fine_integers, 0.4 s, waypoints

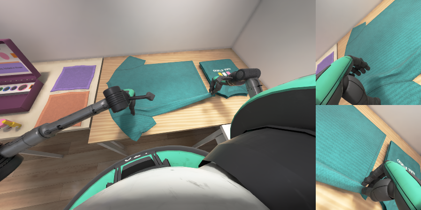R 350 -482 72, -12 4 -99, 97 -19 -12, 0, tips 16 38 126, 23 52 126, 4 52 126, -12 47 122, -28 49 109. L 384 -8 116, -3 1 -100, -98 20 3, 72, tips 15 -3 124, 21 -90 126, 4 -90 126, -12 -90 122, -27 -88 110. Base. Head -20 56. Camera 86 -24 573, 49 -19 -85, -34 -94 2
34957,-48216,7183,-23470,-19252,1071,0,1590,3802,12553,2340,5177,12611,409,5220,12569,-1249,4719,12200,-2767,4888,10949,38393,-814,11634,19662,-24205,-409,7158,1527,-302,12435,2141,-8958,12571,394,-8963,12553,-1242,-9000,12208,-2674,-8784,10954,0,0,0,-3491,9783

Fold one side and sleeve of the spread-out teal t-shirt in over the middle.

34950,-48222,7188,-23473,-19253,1073,0,1927,7504,10686,1905,3234,11661,488,4214,12078,-1248,4750,12199,-2755,4926,10948,35462,-257,9318,19838,-24382,-18,7185,1550,-305,12440,2134,-9036,12553,405,-9037,12540,-1239,-9067,12204,-2801,-9218,10777,-1,1,0,-3493,9782
